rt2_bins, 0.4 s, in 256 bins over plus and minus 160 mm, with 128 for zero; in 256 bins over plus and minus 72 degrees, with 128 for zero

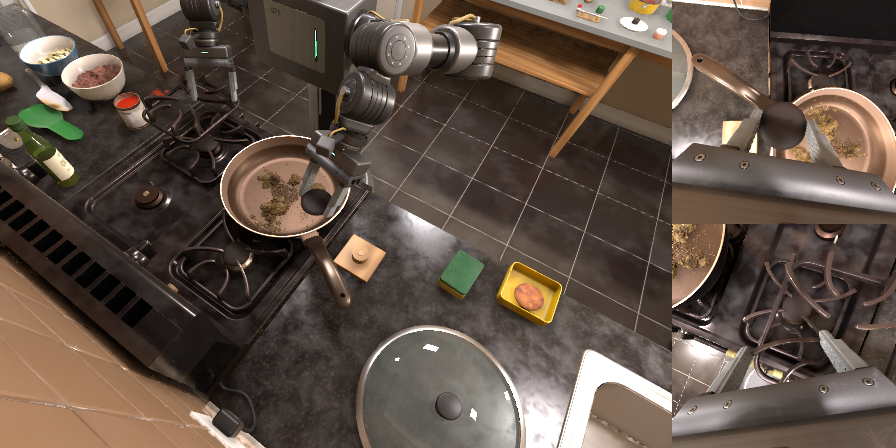R 455 -34 113, 39 25 -89, 53 -85 -1, 95. L 630 416 185, 53 -12 -84, -24 -97 0, 61. Camera 963 651 743, -46 -26 -85, -53 84 3

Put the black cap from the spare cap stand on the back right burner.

0 128 128 128 128 128 128 70 149 45 119 128 128 128 147
